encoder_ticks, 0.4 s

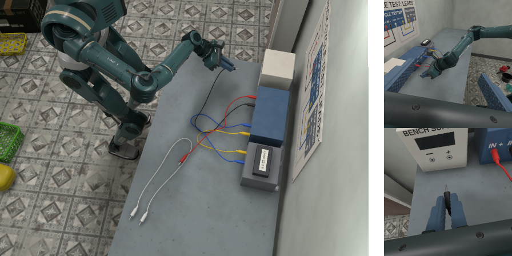R joints 76 22 -95 95 -153 68 82, 587 -28 897, 75 9 -66, 12 -99 1, 11. L joints 29 40 20 122 -66 89 -33, 372 218 1183, 26 -94 -22, -96 -22 -20, 110. Torso joints 384. Base. Camera 659 -950 2043, -12 47 -88, 97 23 -1
2910,2298,967,3131,302,2820,2977,11,2375,2499,2279,3432,1300,3064,1668,110,384,0,0,2048

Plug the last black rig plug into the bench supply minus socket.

2886,2140,985,2902,297,2824,2993,0,2374,2498,2279,3432,1300,3064,1668,110,384,0,0,2048
